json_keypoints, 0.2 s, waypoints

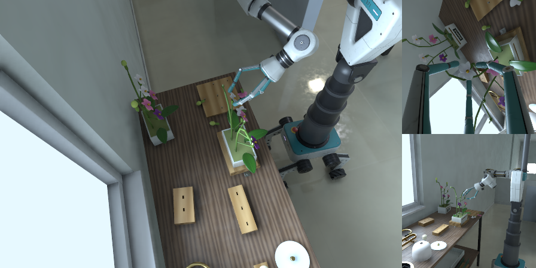R 505 78 265, 76 6 -65, -38 86 -36, 52, tips 0 -35 199, 23 13 200, -31 18 200. Base. Camera 658 635 1079, 0 -48 -88, -98 18 -10
{"arm": {"points": [413.9, 70.2, 342.6, 518.3, 47.1, 277.4, 491.4, 108.5, 251.9], "thumb": [0.0, -34.8, 199.4], "index": [23.2, 13.2, 199.6], "middle": [-30.5, 17.8, 199.5]}, "base": [0.0, 0.0, 0.000]}

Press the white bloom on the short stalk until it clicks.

{"arm": {"points": [413.8, 70.3, 342.8, 520.1, 43.2, 279.4, 489.5, 112.8, 250.5], "thumb": [0.0, -38.3, 199.4], "index": [30.7, 17.3, 199.6], "middle": [-33.1, 19.0, 199.5]}, "base": [-0.1, 0.0, 0.000]}
